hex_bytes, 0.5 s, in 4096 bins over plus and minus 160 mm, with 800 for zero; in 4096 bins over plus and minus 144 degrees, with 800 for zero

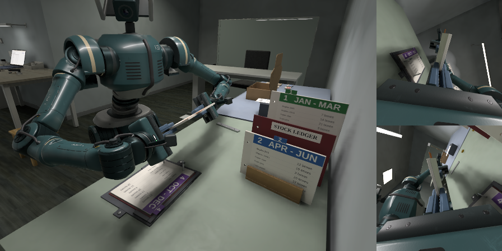R -46 239 541, 44 6 90, 50 81 -30, 5. L 32 249 699, -43 -6 -90, -50 -81 30, 5. Base. Camera 410, 1 39 92, 100 -1 0

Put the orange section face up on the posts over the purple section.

800800800800800800FFF8027FA7FD800800800CB3800800800
